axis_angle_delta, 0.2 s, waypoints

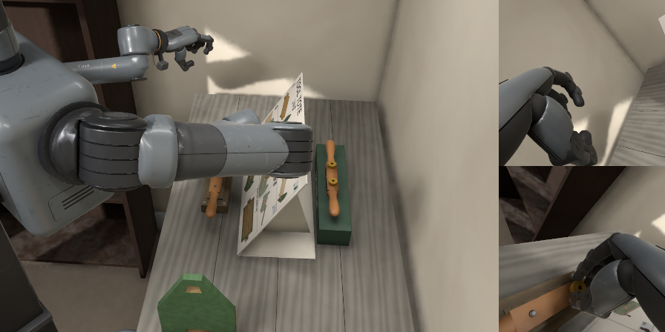R 508 34 82, -1 0 -100, 26 97 -1, 13, tips 17 31 124, 25 62 124, 6 60 125, -14 42 56. L 637 235 267, 49 0 -87, -87 11 -48, 21, tips 17 -20 108, 26 -72 109, 6 -44 75, -13 -40 67. Base. Camera -188 -747 1063, 53 50 -69, 69 -72 0

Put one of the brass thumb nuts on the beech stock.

right position: 0.0 0.1 0.0; rotation: -0.08 -0.07 -0.99 4.8; gripper: 0.0; thumb: 0.1 1.3 -0.4; index: 0.0 -0.5 -0.1; middle: 0.0 -0.7 -0.3; ring: 0.0 0.0 0.0
left position: 0.0 0.0 0.0; thumb: 0.0 0.0 0.0; index: 0.0 0.0 0.0; middle: 0.0 0.0 0.0; ring: 0.0 0.0 0.1
